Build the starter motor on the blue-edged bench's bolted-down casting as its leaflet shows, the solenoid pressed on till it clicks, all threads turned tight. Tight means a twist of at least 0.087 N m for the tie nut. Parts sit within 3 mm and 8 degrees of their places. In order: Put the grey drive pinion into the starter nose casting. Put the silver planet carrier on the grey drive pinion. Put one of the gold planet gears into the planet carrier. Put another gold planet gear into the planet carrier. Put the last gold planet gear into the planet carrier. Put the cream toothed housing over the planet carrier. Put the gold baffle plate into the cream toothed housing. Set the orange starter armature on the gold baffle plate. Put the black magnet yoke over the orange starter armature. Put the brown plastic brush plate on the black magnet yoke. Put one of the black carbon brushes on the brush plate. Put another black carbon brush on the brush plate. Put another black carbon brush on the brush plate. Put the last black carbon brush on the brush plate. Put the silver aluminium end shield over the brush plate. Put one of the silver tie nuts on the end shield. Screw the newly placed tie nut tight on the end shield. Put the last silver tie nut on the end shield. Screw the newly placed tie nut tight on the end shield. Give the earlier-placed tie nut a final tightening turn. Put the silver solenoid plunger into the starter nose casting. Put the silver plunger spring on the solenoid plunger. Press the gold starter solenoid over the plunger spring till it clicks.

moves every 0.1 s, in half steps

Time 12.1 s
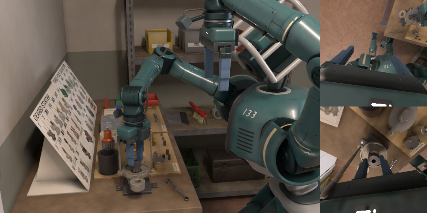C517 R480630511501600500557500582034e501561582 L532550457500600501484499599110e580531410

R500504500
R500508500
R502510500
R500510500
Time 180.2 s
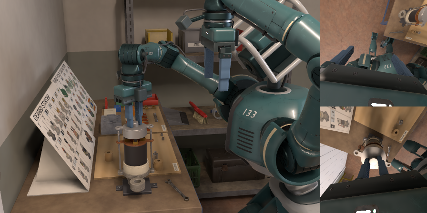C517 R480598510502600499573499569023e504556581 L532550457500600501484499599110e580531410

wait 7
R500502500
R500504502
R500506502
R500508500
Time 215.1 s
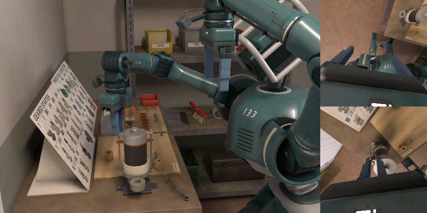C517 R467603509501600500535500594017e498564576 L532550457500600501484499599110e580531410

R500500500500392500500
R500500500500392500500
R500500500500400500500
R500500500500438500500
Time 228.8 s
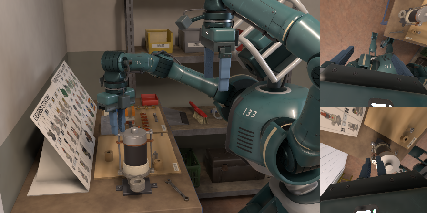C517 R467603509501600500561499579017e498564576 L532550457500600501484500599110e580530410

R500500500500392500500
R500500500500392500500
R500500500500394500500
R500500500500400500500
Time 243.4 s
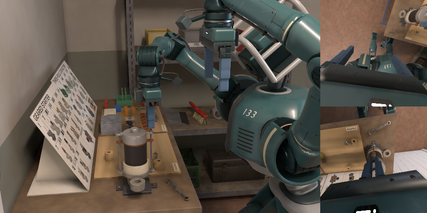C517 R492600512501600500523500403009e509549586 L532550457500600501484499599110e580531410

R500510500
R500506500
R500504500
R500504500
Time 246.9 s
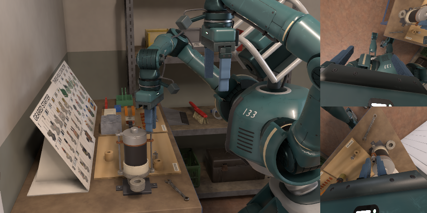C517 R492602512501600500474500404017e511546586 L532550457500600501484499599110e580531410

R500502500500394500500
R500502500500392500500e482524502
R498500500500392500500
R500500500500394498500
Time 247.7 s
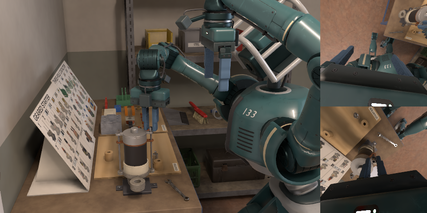C517 R492603512501600500596499474017e503558586 L532550457500600501484499599110e580531410

R500500500500394500500
R500502500500394500500
R500502500500394500500
R498500500500394500500
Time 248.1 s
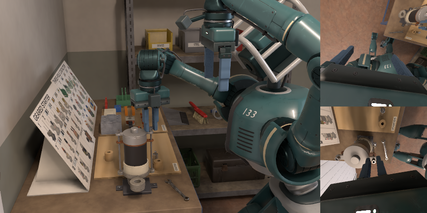C517 R492603512501600500587499549017e501564586 L532550457500600501484499599110e580531410

R500500500500392500500e498506498
R500502500500392500500e502496502
R500500500500394500500
R500500500500394498500e500498500
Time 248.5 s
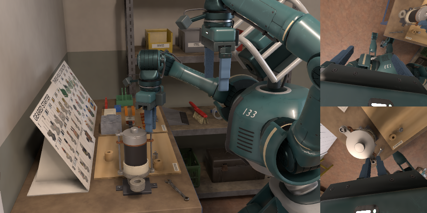C517 R492603512501600500527500596017e500565586 L532550457500600501485500599110e580530410

R500502500500394500500
R500500500500392500500e504494500
R500502500500392500500e502496500
R500500500500400500500
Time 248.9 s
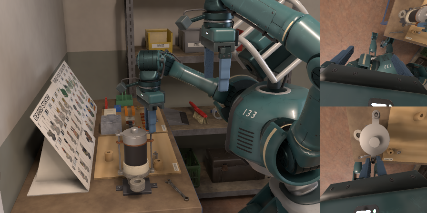C517 R492603512501600500451501587017e500564586 L532550457500600501484499599110e580531410

R500500500500436500500
R500502500500476500500
R500500500
hold
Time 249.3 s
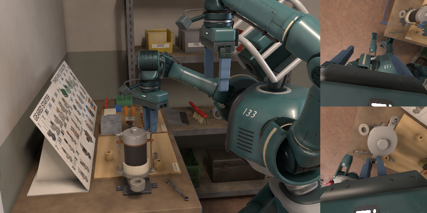C517 R492603512501600500428501570017e499566586 L532550457500600501484500599110e580531410

R500500500500504500490
R500500500500516500500
R500500500500534500500
R498500502502566500500e510480502
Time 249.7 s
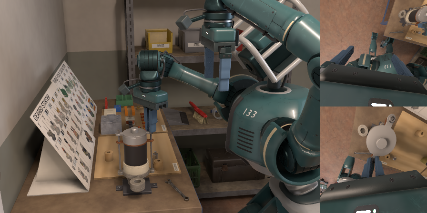C517 R492603512501600500437501578009e500566586 L532550457500600501484499599110e580531410

R500500502502594500500
R500500502500606500497
R500500502500608500500e512474504
R500500500502608500500
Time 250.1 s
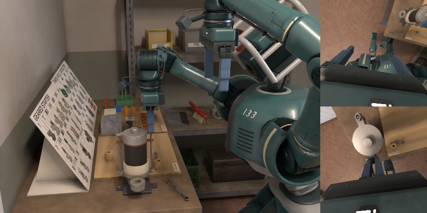C517 R492603512502600500504500600009e502561586 L532550457500600501484499599110e580531410

R500500500502610500500
R500500500500608500500e516472502
R500500500500608500500
R500500500502606500500
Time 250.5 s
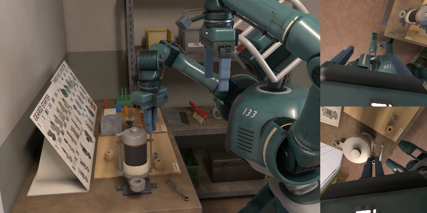C517 R492603512502600500575499567009e505555587 L532550457500600501484500599110e580530410

R500500500502604500500e518472498
R500500500500578502500
R500500500500552500500
R500500500500538500500
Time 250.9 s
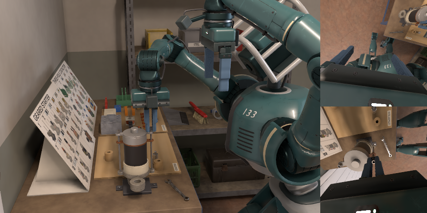C517 R492603512501600500599499514009e508551586 L532550457500600501484499599110e580531410

R500500500500536500500
R500500500500536500500
R500500500500540500500
R500500500502564500500e516478496
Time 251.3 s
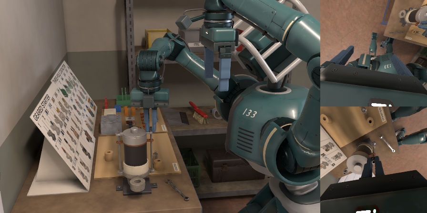C517 R492603512501600500599499486009e509549586 L532550457500600501484499599110e580531410

R500500500502590500500
R500500500500604500500
R500500500500608500500e526468492
R500500500502610500500
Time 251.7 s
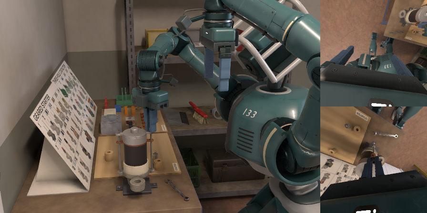C517 R492603512502600500566499425009e514543585 L532550457500600501484500599110e580531410

R500500500502608500500
R500500500500608500500
R502500500500602500500e530468484
R502500500502578500500
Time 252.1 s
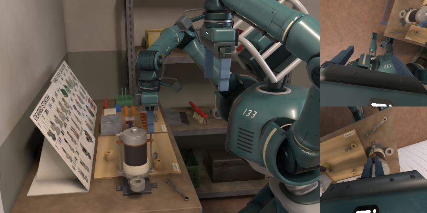C517 R492603512501600499493500400009e519536582 L532550457501600501484500599110e580531410

R502500500502552500500
R502500500502538500500
R502500500500534500500
R502500500500534500500
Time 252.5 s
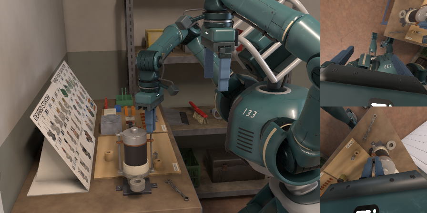C517 R492603512501600500460500408009e522534580 L531550457501600501484500599110e580531410

R502500500502540500500
R502500500502566500500e504496494
R502502500500592500500e498502500
R502502500500604500500e498502502
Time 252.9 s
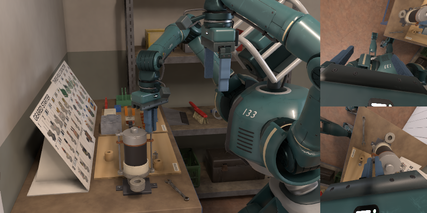C517 R492603512501600500423501436009e524533579 L532550457500600501484499599110e580531410

R502502500502600500500e504496496
R502502500502564500500
hold
hold
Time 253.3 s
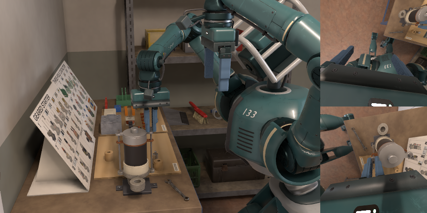C517 R492603512501600500402501479009e525532578 L532550457500600501484500599110e580531410

R502500500500500498500
hold
hold
R502500500500482500508
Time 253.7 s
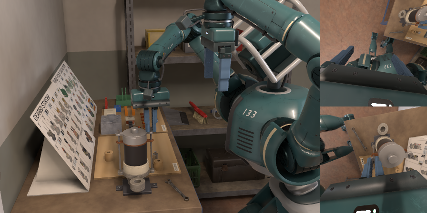C517 R492603512501600500402501480009e524532578 L532550457500600501484500599110e580531410

R502500500500462500500
R500500500500434500500
R498500500500410500500
R498500500498396500500
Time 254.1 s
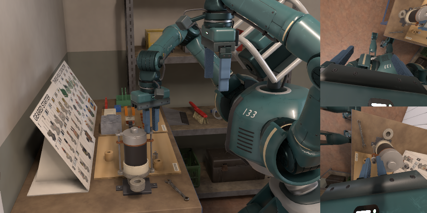C517 R492603512501600500421501439017e520536581 L532550457500600501484499599110e580531410

R498500502498392500500
R500500502500392500500
R500500500500394500500
R500500498500394500500e478526506
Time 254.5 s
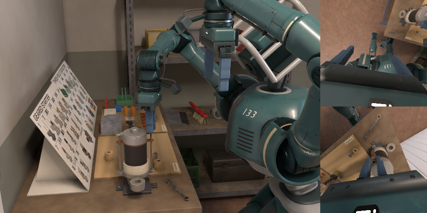C517 R492603513501600500487500401017e514543585 L532550457500600501484499599110e580531410

R500500500500394500500
R500500500500394500500
R498500500500392500500
R498500500500392500500e482526504
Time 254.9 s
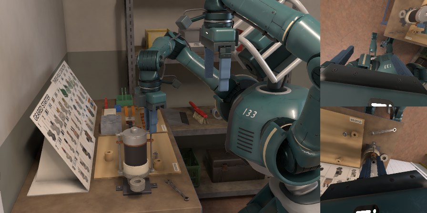C517 R492603512501600500561500421017e509549586 L532550457500600501484499599110e580531410

R500500500500394500500
R502500500500394500500
R500500500500392498500
R500500500500392498500e484524500
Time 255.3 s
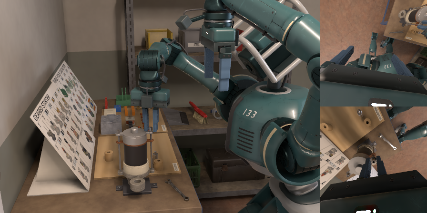C517 R492603512501600500599499487017e505555586 L532550457500600501484499599110e580531410

R500500500500394500500
R500500500500394500500
R500502500500394500500
R498500500500392500500e488524496
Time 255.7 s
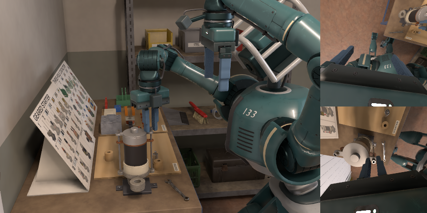C517 R492603512501600500580499560017e502560586 L532550457500600501484500599110e580530410

R500500500500392500500
R500500500500394500500
R500500500500394498500e490520498
R500500500500394500500e500500500
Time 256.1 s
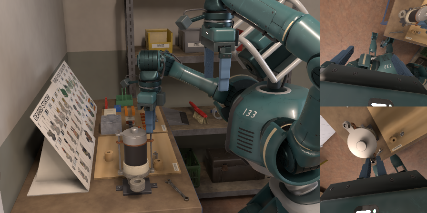C517 R492603512501600500514500599017e500565586 L532550457500600501484500599110e580531410

R500500500500392500500e502496500
R500500500500392500500e498504500
R500500500500400500500e500498500
R500500500500436500500
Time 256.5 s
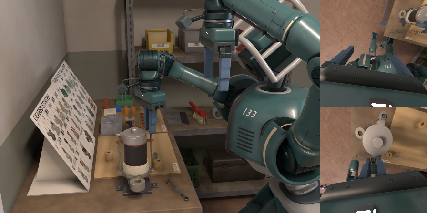C517 R492603512501600500441501581017e500565586 L532550457500600501484500599110e580530410

hold
R500500500500496500500
hold
hold
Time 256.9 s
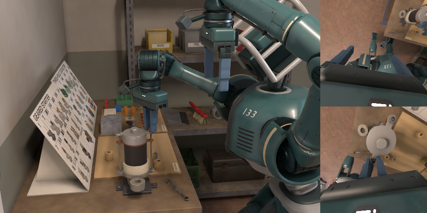C517 R492603513501600500432501574017e500565586 L532550457500600501484500599110e580530410

R500500500500516500490
R500500500500536500500
R500500500500566500500e510480502
R498500500500592500500
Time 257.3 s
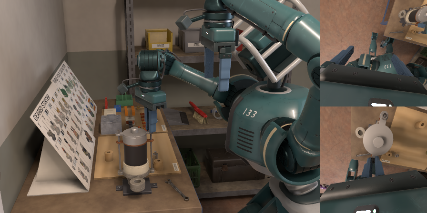C517 R492603512501600500454501589009e501563586 L532550457500600501484499599110e580531410

R500500500500606500500
R500500500500608500497e514474502
R500500500500606500500
R500500500500606500500
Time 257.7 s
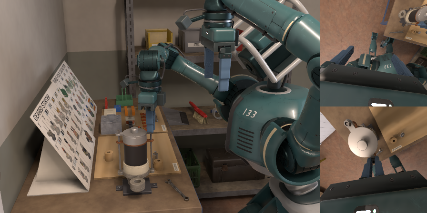C517 R492603512501600500529500596009e504558587 L532550457500600501484499599110e580531410

R500500500500606500500e516472500
R500500500500608500500
R500500500500608500500
R500500500500606500500e520470496
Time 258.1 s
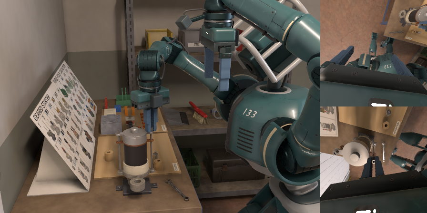C517 R492603512501600500588499547009e507552587 L532550457500600501484500599110e580531410

R500500500502608500500
R500500500502608500500
R500500500500608500500
R500500500500606500500e524468494
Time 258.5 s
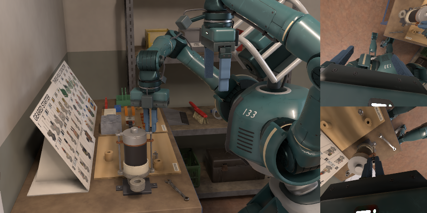C517 R492603512501600500596499471009e511546585 L532550457500600501484499599110e580531410

R500500500500606500500
R500500500502608500500
R502500500502606500500e528470486
R502500500500608500500
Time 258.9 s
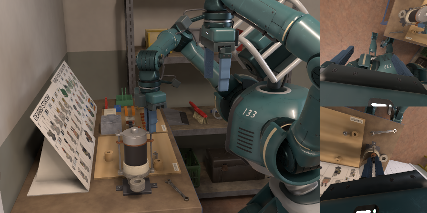C517 R492603512501600500547499412009e516540583 L532550457500600501484500599110e580531410

R502500500500606500500
R502502500502606500500e532466480
R502502500502606500500
R502502500502608500500e518482486
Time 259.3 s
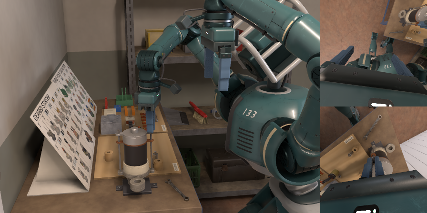C517 R492603512501600500471500404009e523533580 L532550457500600501485500599110e580531410

R502502500502608500500e502498498
R502502500502606500500e496502500
R502502500502606500500e504496496
R502502500502600500500
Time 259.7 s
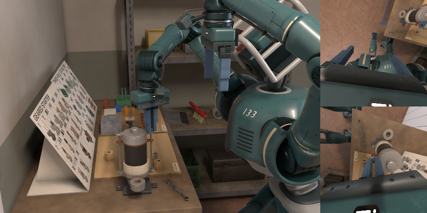C517 R492603512501600500412501453009e524532579 L532550457500600501484500599110e580531410

R502502500500564500500
R502502500500524498500
hold
hold
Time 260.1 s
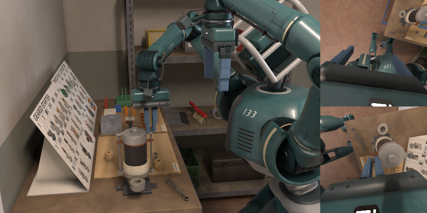C517 R492603512501600500402501480009e526530577 L532550457500600501484500599110e580531410

R502502500500482500508
R502502500500462500500
R500500500500434500500
R498500500500408500500
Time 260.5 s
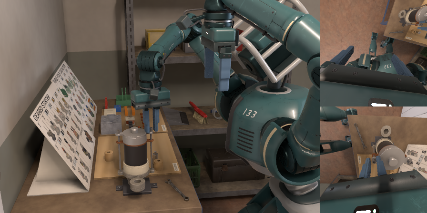C517 R492604512501600500410501455017e523533579 L532550457500600501484499599110e580531410

R498498500500394500500
R498498500498394500500
R500500500498394500500
R500500500500392500500e476528512
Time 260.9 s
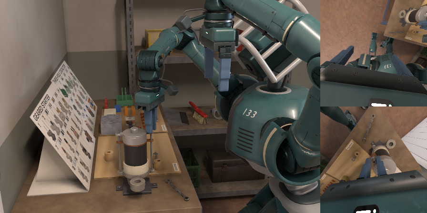C517 R492603512501600500468500405017e516540584 L532550457500600501484499599110e580531410

R500500500500394500500
R500500500500394500500
R500500500500394500500
R498500500500394500500e480526506
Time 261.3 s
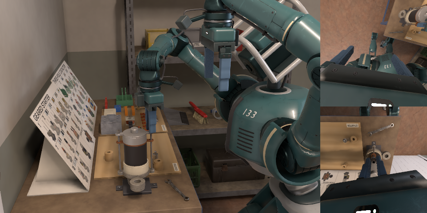C517 R492603512501600500544500410017e511546585 L532550457500600501484499599110e580531410

R498500500500394500500
R500500500500394500500
R500500500500392500500
R500500500500392500500e484526502
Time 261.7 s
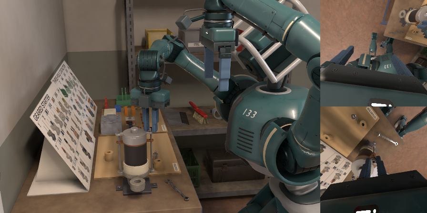C517 R492603512501600500594499467017e507552586 L532550457500600501484500599110e580531410

R500500500500392500500
R500500500500394498500
R500500500500394498500
R500500500500394500500e488520500
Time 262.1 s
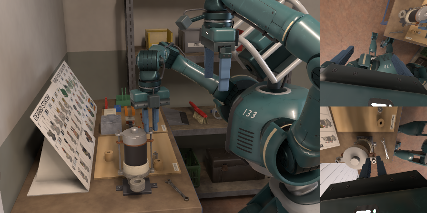C517 R492603512502600500590499543017e504558586 L532550457500600501484499599110e580531410

R500500500500392500500
R500500500500394500500
R500502500500394500500
R500500500500392500500e490522498
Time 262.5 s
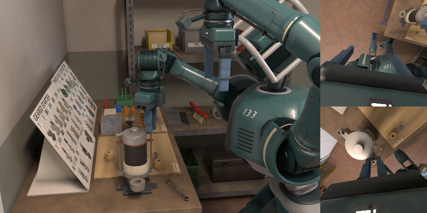C517 R492603512501600500534500594017e501563586 L532550457500600501484500599110e580531410

R500500500500392500500
R500500500500392500500e498502500
R500500500500392500500e500498500
R500498500500400500500
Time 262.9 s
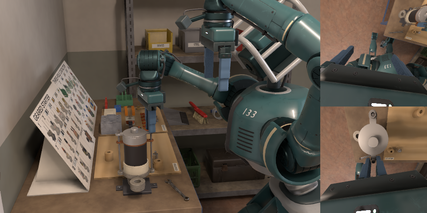C517 R492603512501600500457501590017e500565586 L532550457500600501485500599110e580530410

R500500500500436500500
hold
hold
hold
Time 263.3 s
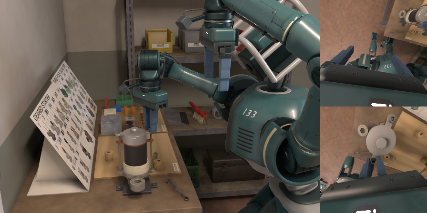C517 R492603512501600500433501574017e499566586 L532550457500600501484499599110e580531410

R498502500500516500490
R500500500500536500500
R500500500500566500500e508482502
R500500502500590500500
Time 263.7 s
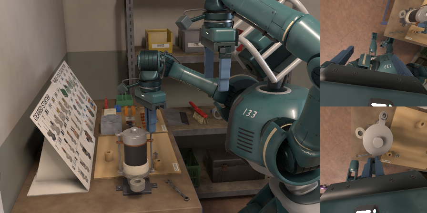C517 R492603512501600500455501589009e500565586 L532550457500600501484499599110e580531410

R500500502500604500500
R500500502500608500497e514472502
R500500502500606500500
R500500500500606500500
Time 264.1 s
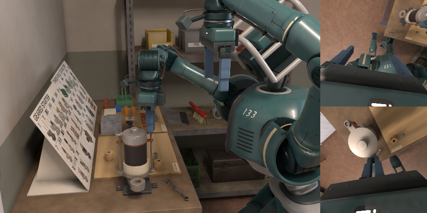C517 R492603512501600500529500596009e503560587 L532550457500600501484499599110e580531410

R500500500500608498500e514474500
R500500500500608500500
R500500500502606500500
R500500500500606500500e516472498
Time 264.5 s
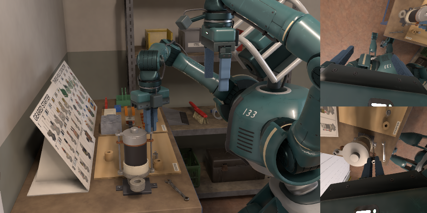C517 R492603512501600500588499547009e505554587 L532550457500600501484500599110e580531410

R500500500500606500500
R500500500500608500500
R500500500500606500500e520472494
R500500500502606500500
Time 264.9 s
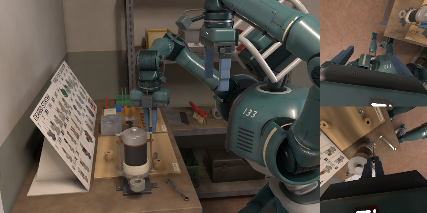C517 R492603513501600500596499471009e509549586 L532550457500600501484499599110e580531410

R500500500502606500500
R500500500500606500500e524468492
R500500500500606500500
R500500500502606500500
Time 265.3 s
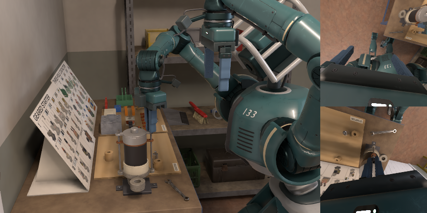C517 R492603512502600500548499412009e514542585 L532550457500600501484500599110e580531410

R500500500502606500500
R500500500502608500500e532466484
R500500500502606500500
R500500500502606500500
